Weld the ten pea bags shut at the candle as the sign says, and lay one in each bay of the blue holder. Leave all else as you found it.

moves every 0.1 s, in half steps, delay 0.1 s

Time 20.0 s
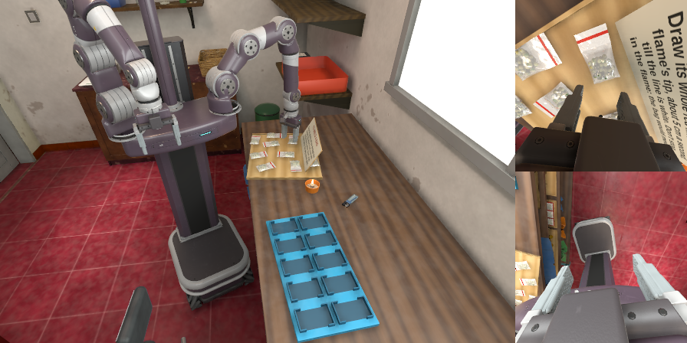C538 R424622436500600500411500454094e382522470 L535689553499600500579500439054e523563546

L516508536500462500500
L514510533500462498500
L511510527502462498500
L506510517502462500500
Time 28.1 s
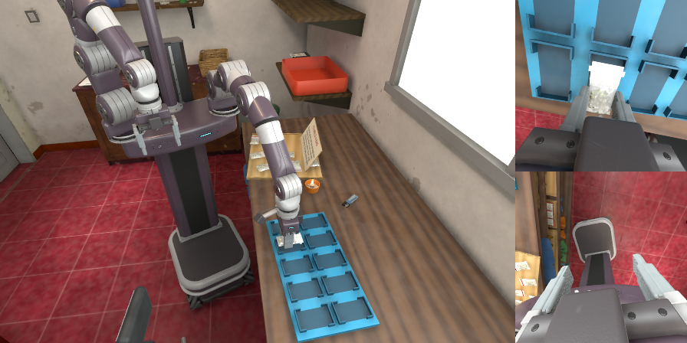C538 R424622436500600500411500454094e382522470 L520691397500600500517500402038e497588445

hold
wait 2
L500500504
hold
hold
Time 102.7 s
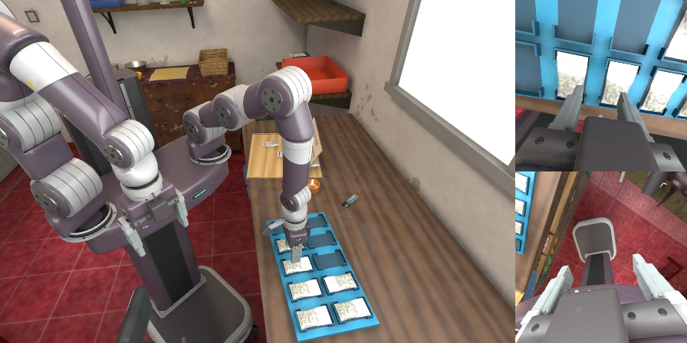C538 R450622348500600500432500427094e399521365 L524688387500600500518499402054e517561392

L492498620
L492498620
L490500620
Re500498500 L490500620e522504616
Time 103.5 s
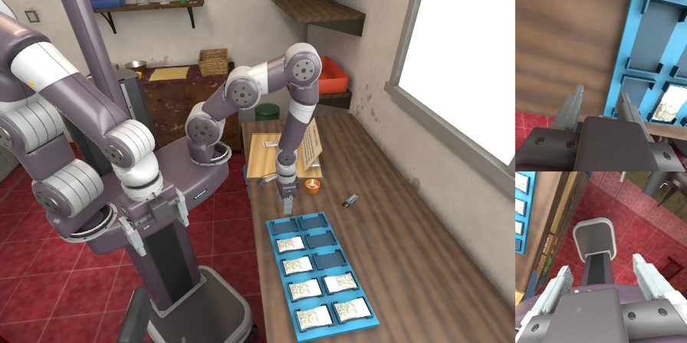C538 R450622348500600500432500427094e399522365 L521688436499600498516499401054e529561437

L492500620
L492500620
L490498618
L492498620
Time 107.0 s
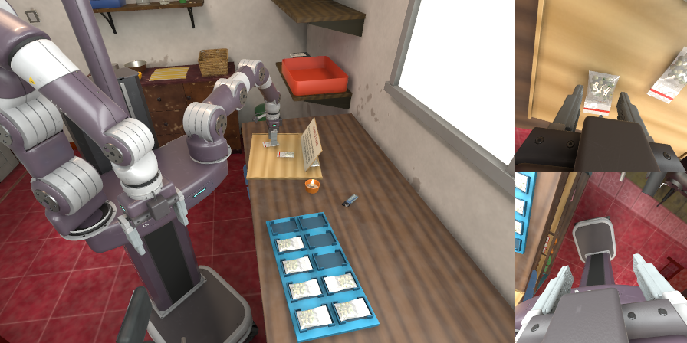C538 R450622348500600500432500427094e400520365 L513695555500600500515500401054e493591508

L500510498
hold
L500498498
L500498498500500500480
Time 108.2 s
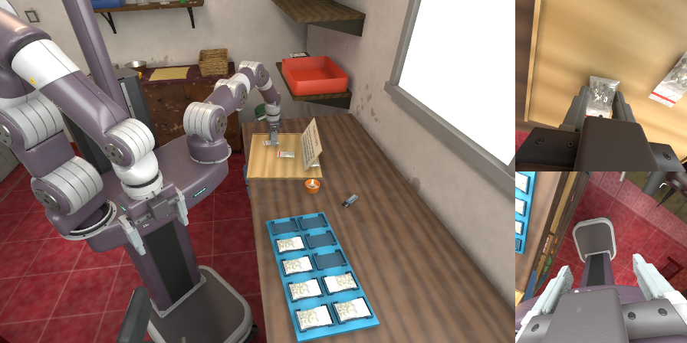C538 R450622348500600500432500427094e400520365 L514695555500600500516500401039e493590508

L525464435500502500500
L530480410
L526492394
L520496393
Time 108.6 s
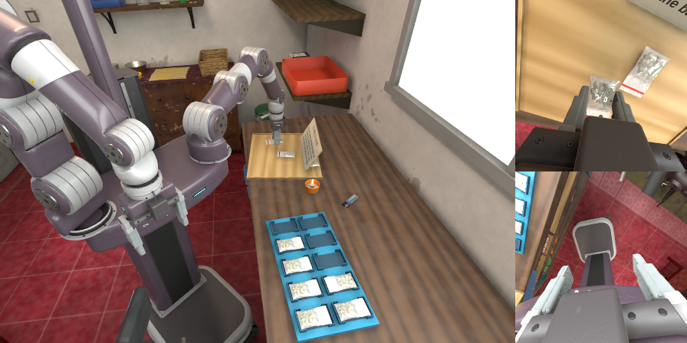C538 R450622348500600500432500427094e400521365 L518688543500600501515501401038e497577503

L515498389498502498500
L513498390
L517498389498502500500
L522500391
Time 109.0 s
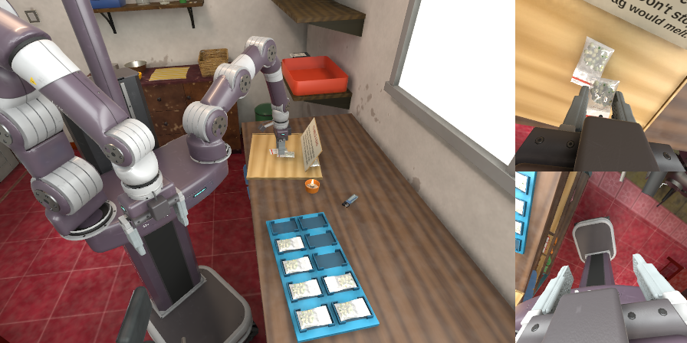C538 R450622348500600500432500427094e400520365 L522688521501600501514501401038e504568494

L532500394498502500500
L543500398
L558498409
L573498421
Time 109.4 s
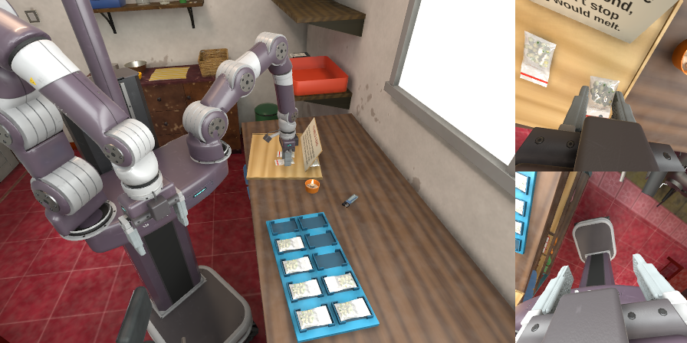C538 R450622348500600500432500427094e400520365 L528688499500600501513501401038e513564484

L587498437498502500500
L597500452
L593500469500502498500
L583500482
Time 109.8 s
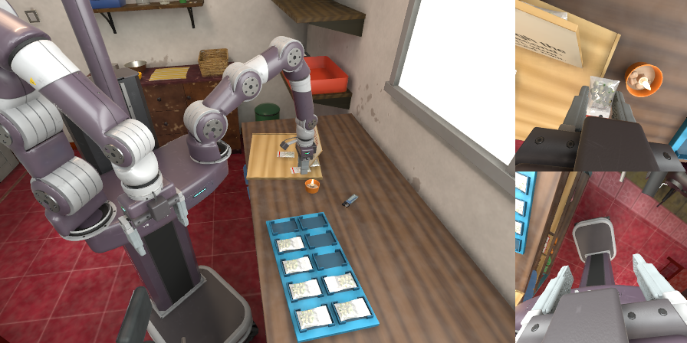C538 R450622348500600500432500427094e400520365 L545688486499600500512500401038e523566472

L564498493
L544498497
L522498499
hold
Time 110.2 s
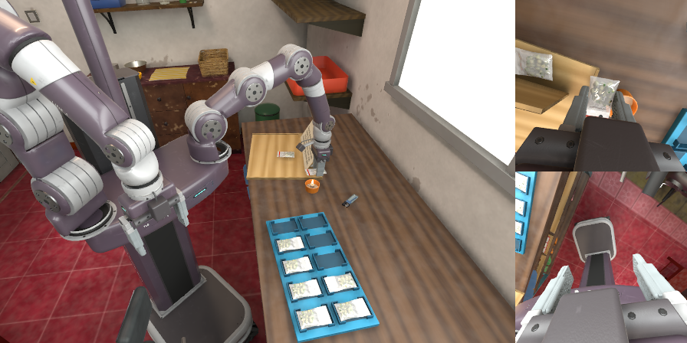C538 R450622348500600500432500427094e400520365 L559688483500600500511500401038e528570467

L500498500
hold
L500498496
L500500484
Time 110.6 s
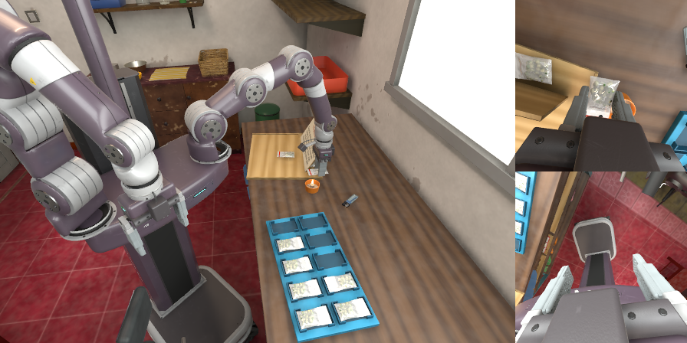C538 R450622348500600500432500427094e400520365 L560688483500600500511500401038e528571467

L501502472500502500500
L501500470
L501498474
L503498475
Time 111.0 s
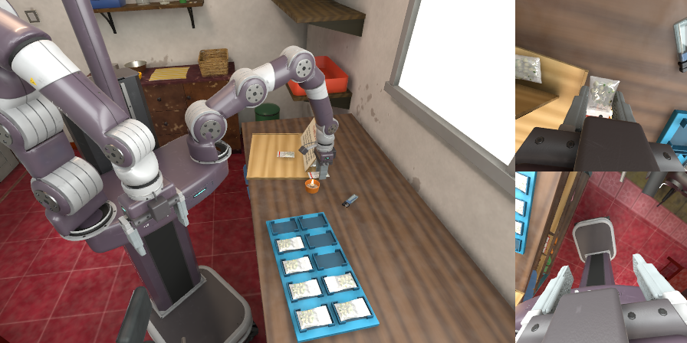C538 R450622348500600500432500427094e400521365 L561689478500600500510500401038e529570465

L501498476498500500500
L501498476
L501498474
L501498476
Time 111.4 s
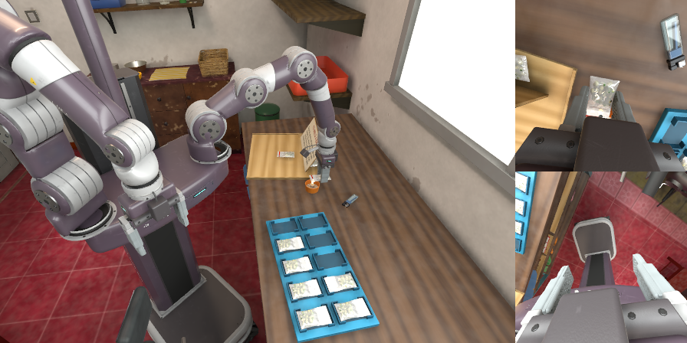C538 R450622348500600500432500427094e400520365 L561689473500600500510500401038e530570462

L501498476
L501498476
L501498476
L501498476
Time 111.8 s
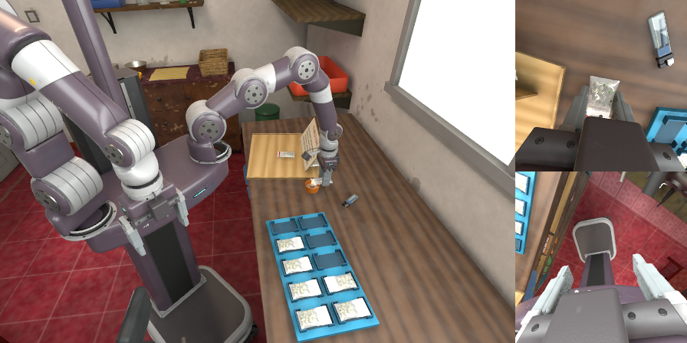C538 R450622348500600500432500427094e400520365 L562689468500600500511500401038e531569458

L501498474
L500494468
L501492456
L499494436500498500500
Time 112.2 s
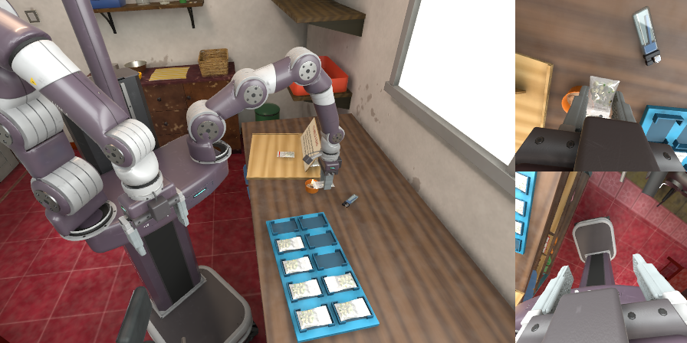C538 R450622348500600500432500427094e400521365 L563688462500600500510500401038e532569455

L496496414500496500500
L490496398
L485498389498496498500
L479498386
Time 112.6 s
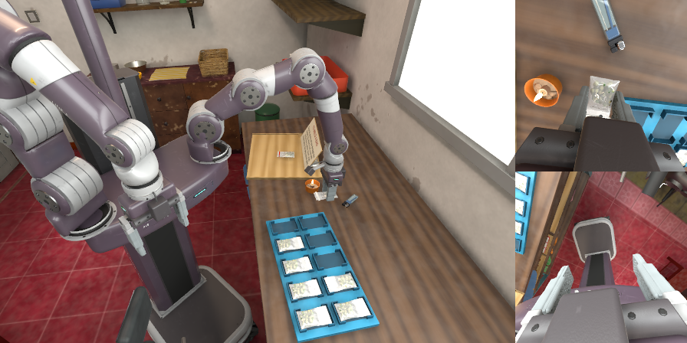C538 R450622348500600500432500427094e400520365 L562688444500600500513500401038e533567443

L475498386498496500500
L470498385
L471498387498496500500
L470502401
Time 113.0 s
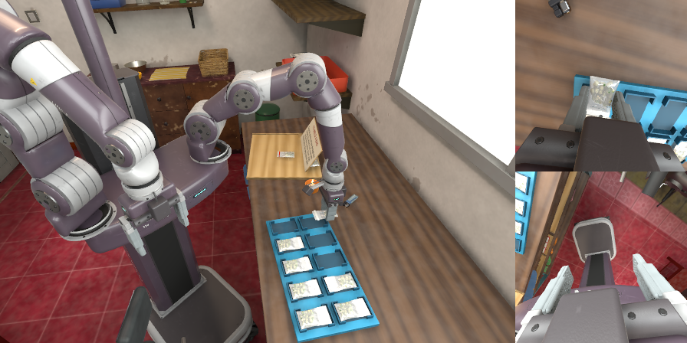C538 R450622348500600500432500427094e400521365 L557688420500600500515500401038e532565426

L472506417498498500500
L479510438
L485512459500498500500
L491508479
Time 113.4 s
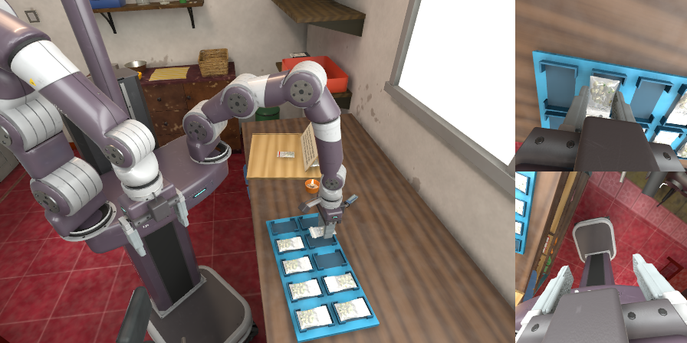C538 R450622348500600500432500427094e400520365 L552690404500600500517500401038e530566413

hold
hold
hold
hold
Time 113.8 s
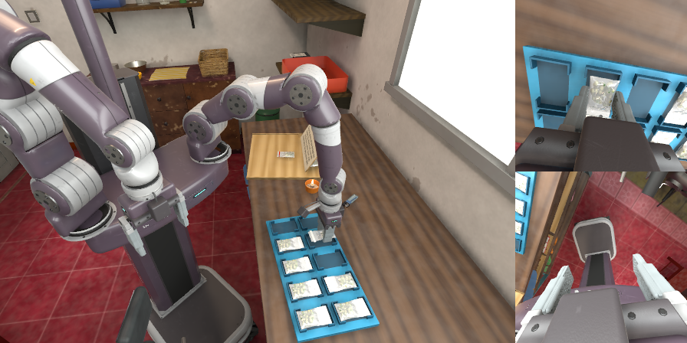C538 R450622348500600500432500427094e400520365 L551691403500600500517500402038e529567410

hold
L498498502
L496498504
hold
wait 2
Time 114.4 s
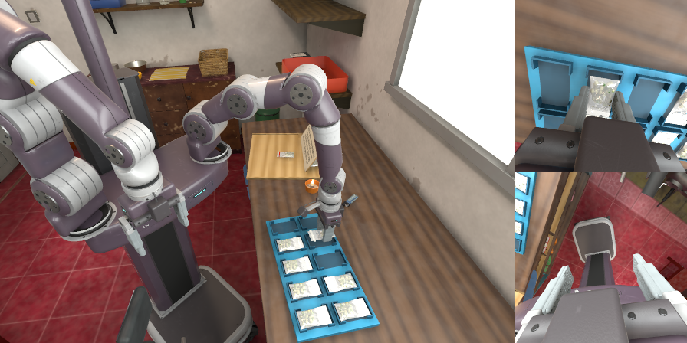C538 R450622348500600500432500427094e400521365 L551691403500600500517500402038e529567411

L498512498
L498526498
L498528498
L498522500500500500516
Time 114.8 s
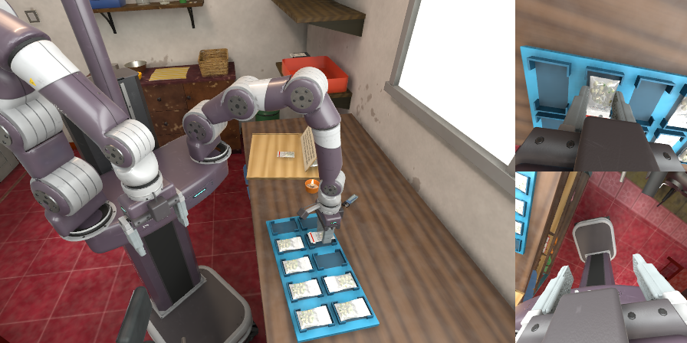C538 R450622348500600500432500427094e400521365 L551694403500600500517500402038e530570410

L498512500
hold
hold
L498494500
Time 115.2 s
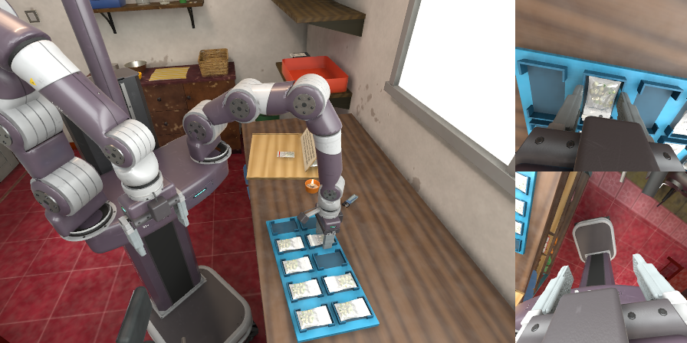C538 R450622348500600500432500427094e400520365 L551697403500600500517500402054e531573410

L498480500
L496464502
L490458521
L483462544500502500500
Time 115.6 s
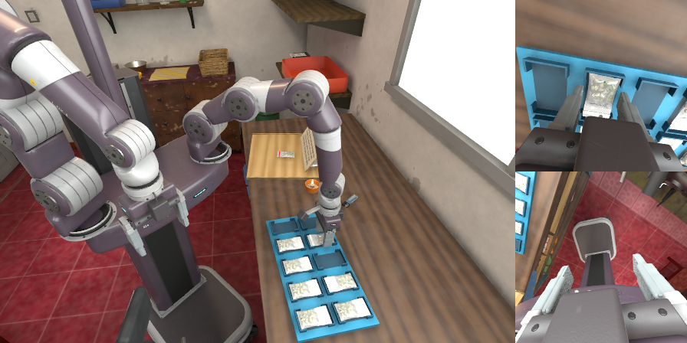C538 R450622348500600500432500427094e400520365 L551693403500600500517500402054e530569410

L474474569500504500500
Re498500500 L468488590500506500500e509476561
L465496601500506500500
L466498605500508500500
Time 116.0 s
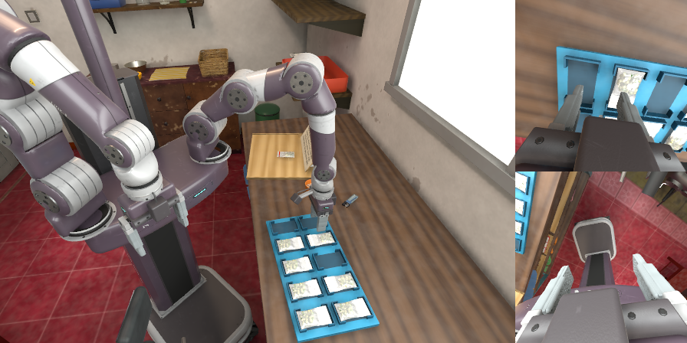C538 R450622348500600500432500427094e400521365 L547688416500600500515500401054e530563420

L468498606500508500500
L468500608500506500500
L470500608500506500500
Re500498500 L472498608500508500500e477502593
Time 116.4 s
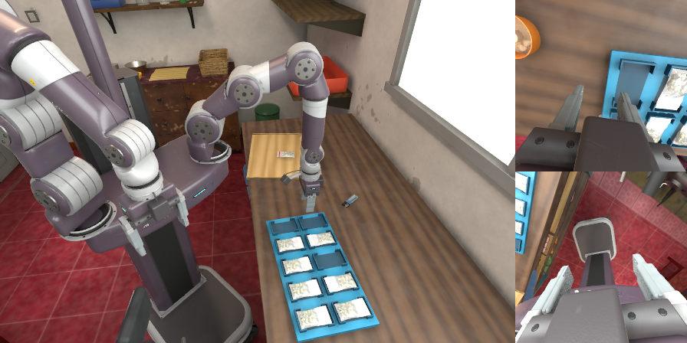C538 R450622348500600500432500427094e400521365 L540688438500600500510500400054e530561437

L476498607500508500500e468502592
Re500498500 L480496609500506500500e464502591
L482496609500506500500e466502587
L487496610500506500500e466504585
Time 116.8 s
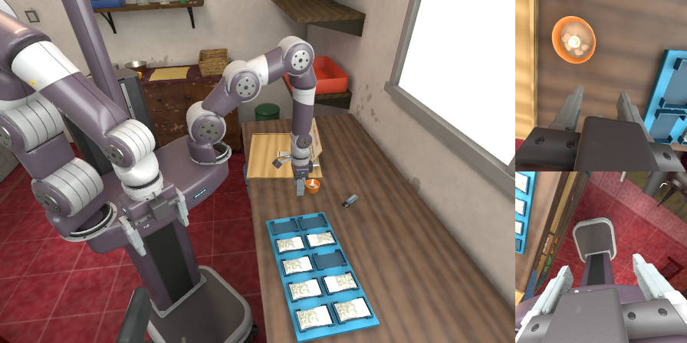C538 R450622348500600500432500427094e399521365 L535688460500600500505500400054e526561457

L485498611500506500500e463508581
L485496611500508500500e462510575
L487498610502508500500e463512567
L489498610502506500500e467518562
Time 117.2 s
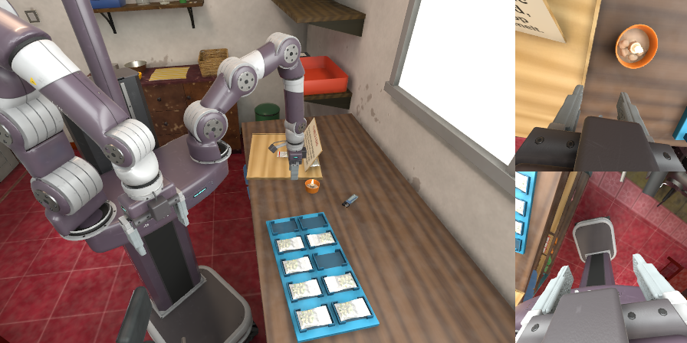C538 R450622348500600500432500427094e400520365 L532688483500600499500499400054e518562473

L491498610502506500500e469520558
L493498612502508502500e470526554
L495500611502508502500
L496500607502506500500
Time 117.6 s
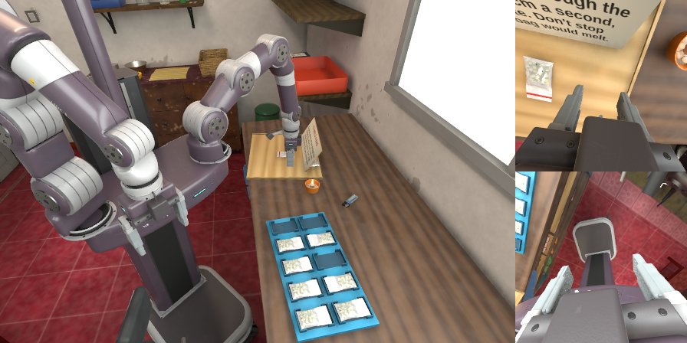C538 R450622348500600500432500427094e399521365 L531688506500600499495499400054e511566486

L497504597502506500500
L499512581
L501518558502504500500
L502520536
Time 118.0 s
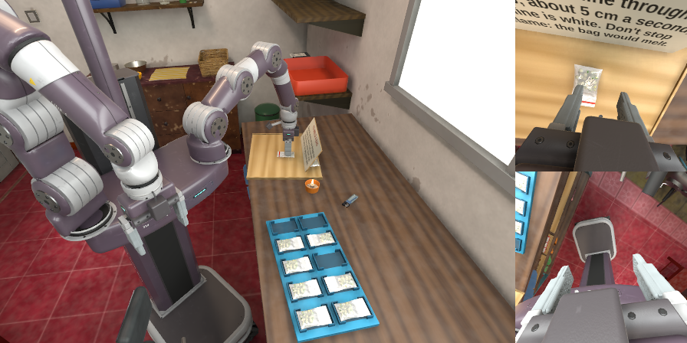C538 R450622348500600500432500427094e399521365 L530689525500600499491499400054e507574495

L500512516
L500504504
hold
hold
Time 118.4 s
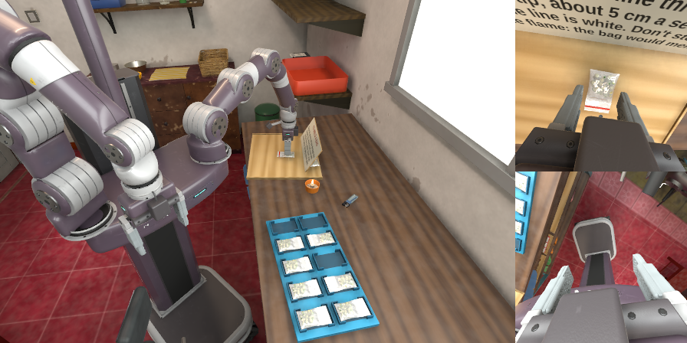C538 R450622348500600500432500427094e399521365 L530692531500600499490499401054e506579497

hold
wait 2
L500498496
hold
hold
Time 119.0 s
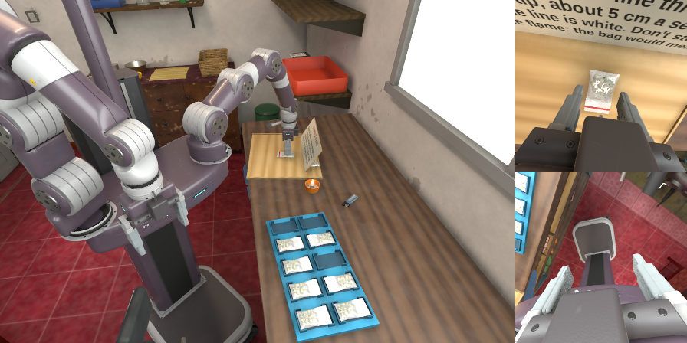C538 R450622348500600500432500427094e399521365 L530692530500600500490500401054e506579497

L500498498
hold
L500506498
L500518498
L500526498
L500524500
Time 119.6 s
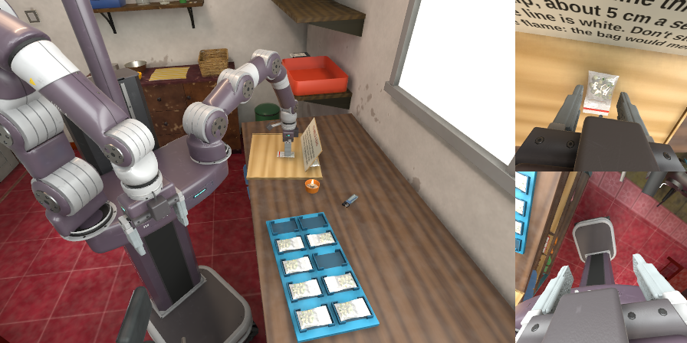C538 R450622348500600500432500427094e399521365 L531694530500600500490500401054e507580497

L498516498
hold
hold
hold
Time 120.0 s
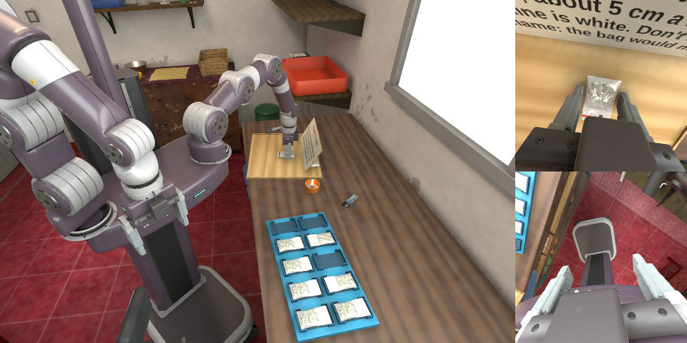C538 R450622348500600500432500427094e399521365 L530698530500600500490500401054e507583498

L500498498500502500481
hold
hold
hold
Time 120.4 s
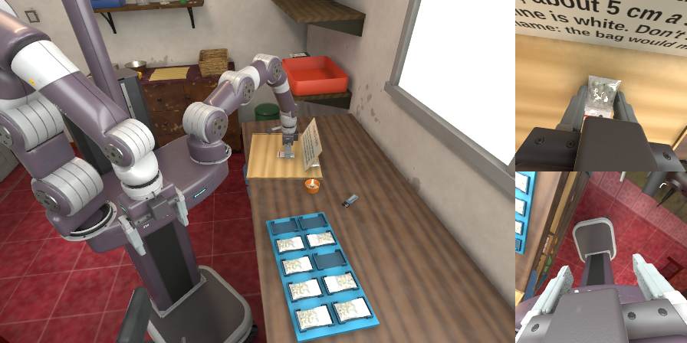C538 R450622348500600500432500427094e399521365 L531698530500600500489500401041e507583498

L500490498
L500474498500500500493
L503460490500498500500
L511452475502496500500
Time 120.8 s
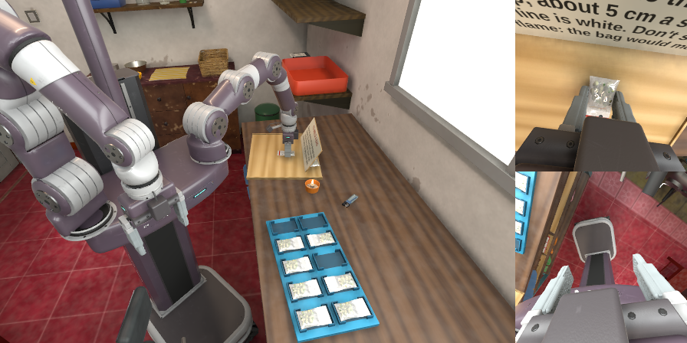C538 R450622348500600500432500427094e399521365 L531695530500600500489500401038e507582497

L518458448500494500500
L521472419500492500500
L518488399500490500500
L514496392498490500500
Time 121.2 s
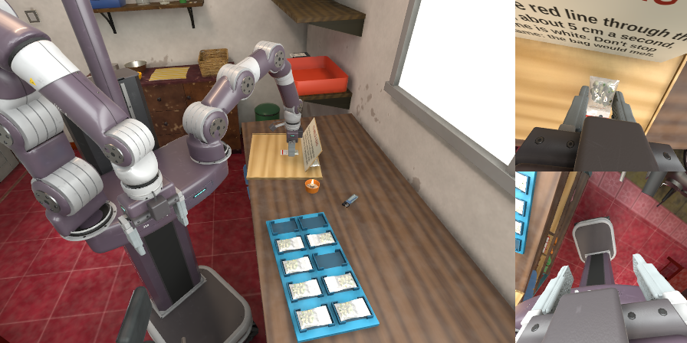C538 R450622348500600500432500427094e399521365 L534688517500600501494501400038e509572491

L516498391498490500500
L524498393498490500500
L541498401498490500500
L562500414498490500500
